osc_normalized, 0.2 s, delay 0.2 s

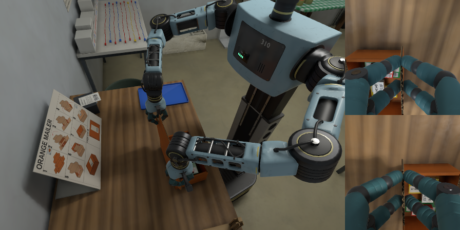R 466 -124 197, -1 0 -100, -98 18 1, 0, tips 18 -7 131, 19 8 131, -19 8 131, -19 -7 131. L 518 167 196, -1 0 -100, 98 -18 -1, 0, tips 19 5 130, 19 -8 131, -19 -7 131, -19 7 131. Base. Camera 680 408 897, -31 -57 -76, -88 48 0

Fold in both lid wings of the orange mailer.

[-0.050, 0.023, -0.001, -0.001, 0.001, -0.312, 1.00, 0.000, 0.000, 0.000, 0.000, 0.000, 0.000, 0.000, 0.000, 0.000, 0.000, -0.002, 0.009, -0.055, 0.002, -0.003, 0.008, -0.010, 0.325, 1.00, 0.000, 0.000, 0.000, 0.000, 0.000, 0.000, 0.000, 0.000, 0.000, 0.000, 0.000, 0.000, 0.000, 0.000, 0.000]
